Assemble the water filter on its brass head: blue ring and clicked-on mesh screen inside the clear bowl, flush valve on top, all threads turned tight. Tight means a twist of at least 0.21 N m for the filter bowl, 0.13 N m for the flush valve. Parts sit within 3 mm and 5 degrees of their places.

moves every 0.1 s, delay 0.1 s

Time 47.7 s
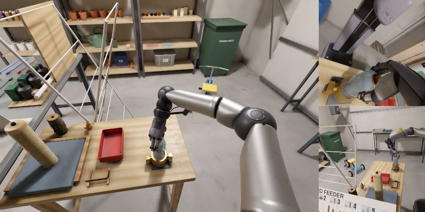C541 R500625337500600499448499415048t512509605i520569605m506570605r492536547e559568310

R499500500500577501500t503531493e556494467
R499500500500574501500t503530493i498486498
R499499500500567501500t503528494m500486497
R499499500500560502500t502526495i498487499m500487498
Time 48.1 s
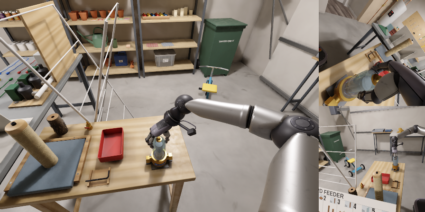C541 R500625337500600500401500483048t512509605i521569605m506570605r492536547e577565301

R499499500501555502500t502525496i498488499m500488498e514480482
R499499499501550501500t502524496
R499500499500547501500t502523496e500484494
R499500499500546500500
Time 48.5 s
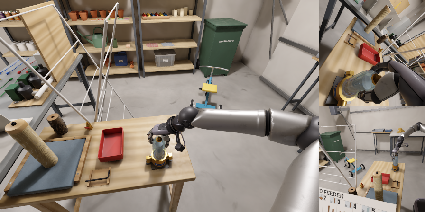C541 R500625337499600501410499543048t513509605i521569605m506570605r492536547e583559294

R499500500500550501500t502525495e493496505
R499500500500555500500t503526495i497486498m500486497
R499499500501562501500t503527494
R500500501501569500500m500485497
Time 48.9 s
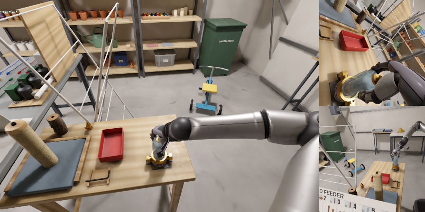C541 R500625337500600501454499589048t512510605i520570605m506570605r492536547e579555296

R500499501501574500500t503528494i498485498
R500499500501576500500e438491530
R500499500501577500500
R500499500501577499500t501527494i498487498m500487497e439504523
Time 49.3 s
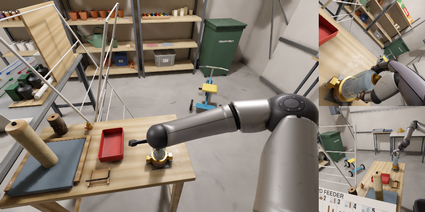C541 R500625337500600501525499597048t513509605i520569605m506569605r492536547e566552303

R500500499501577499500t501526495m500488497
R499500498500576499500t501525496i498489499m500490498e444499510
R500500498500576499500t502525496i498490499e442485501
R500499498500577499500t502524496i498491499e441476493
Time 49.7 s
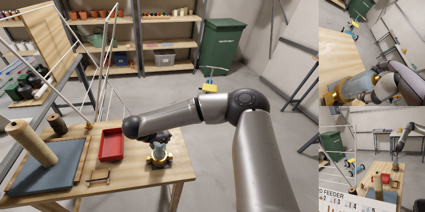C541 R500625337501600500589498545048t513508605i520568605m505569605r492536547e548553310

R499499498500575499500e444477489
R500500498500572500500t501525496i498490499e441476483
R500500498501568500500t501528495i498489499m500489498e437479478
R500499498501566500500i498488499e435487475
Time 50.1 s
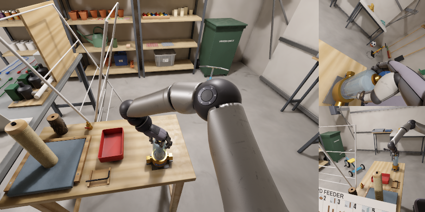C541 R501626336503600497590497456048t514507605i520568605m506568605r492536547e524543304

R500499499502566500500t500529494e436499476
R499499500502560500500t500532493e443510479
R498499500502551501500t500534492i498489498m500489497e452516484
R498499501502535501500t502534493e467516489
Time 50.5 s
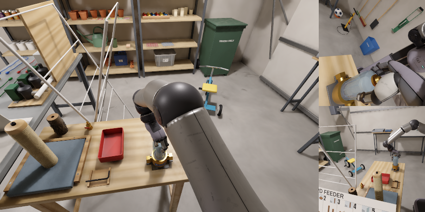C541 R501625336502600497547497412048t512507604i520567606m505567605r492536547e509542299

R498499500t503531494i499489498m500489497
Rt503527495i499490498m500490497
Rt502524496i498490499m500490498
Rt502522497i498491499m500491498
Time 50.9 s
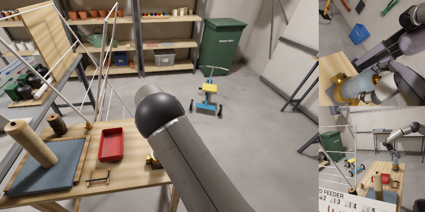C541 R500625337501600498525498403048t512508604i521568605m505569605r492536547e500546296

Rt502521497i498492499
Rt501514499i499494500m500494499
Rt500503500i500498500m500498500
Rt500499500i500501500m500501500
Rt500498500i500502500m500502500
R499499499500497500500t500497500i500504500m500503500
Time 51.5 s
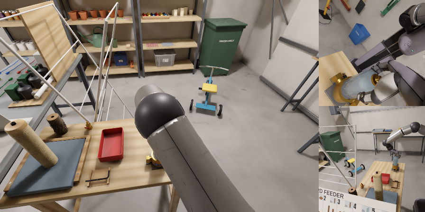C541 R500625337501600498525498403051t513506604i521570605m505570605r492536547e500546296

R500499499500486500500t499495500i500505500m500505500r500500501
R500499499500472500500i499505500m500505500r500499504e499493496
R500499499501453500500t500498500i499502500m500503500r500499504e504484494
R500499499501438500500t500501500r500499505e509476491
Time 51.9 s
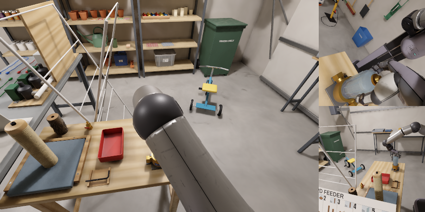C541 R500625337501600498542498409061t512502604i520575605m505575605r492536550e500545295

R500499500501429501500r500499504e513471489
R499498500500425501500r500499504e513468484
R498498500500424501500e517466483
R498498500501424500500e515466479
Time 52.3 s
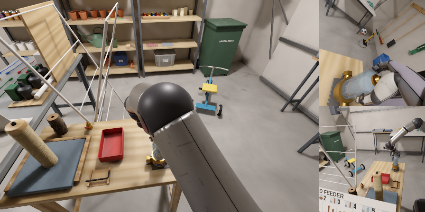C541 R501626337501600499589499455060t512503604i520575605m505576605r492534554e503537292

R498498500501424500500
R499498500500424500500e519469477
R499499499500424500500e522471479
R498499499500427500500
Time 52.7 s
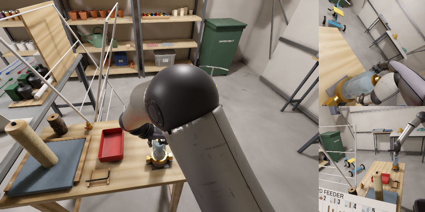C541 R500625338501600500588499548060t512503604i520575605m505576605r492534555e510524284

R498500498500434500500e511480479
R499499498500442500500e508486483
R499500496499447500500e532489501
R500500497498446500500e565495520
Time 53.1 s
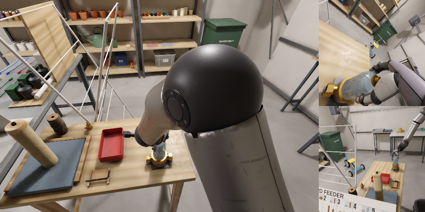C541 R500625338500600501539499592060t512503604i520575605m505576605r492534555e513520279

R500500498499442500500
R500500500500436500500
R500500500501431500500e591522523
R500500499501427500500
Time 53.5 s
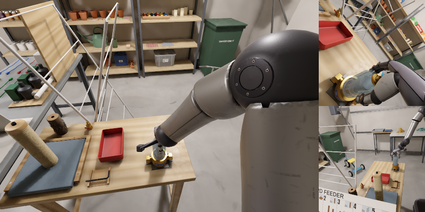C541 R500625337500600499476501597060t512503604i520575605m505576605r492534555e535519285

R501500500501425500500e542521515
R501500501501424500500e501513514
R499498502501424501500e468508517
R498498501500424502500e447510519
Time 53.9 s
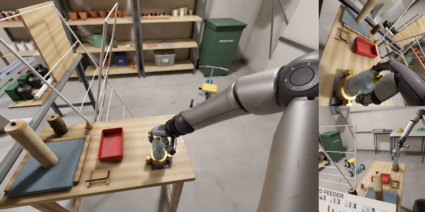C541 R500626337502600499412502548060t512503604i520575605m505576605r492534555e551526291

R498498500500424501500e437516521
R499498499499424501500e432524520
R499498499499424500500e429530516
R498498498499424500500e429534511
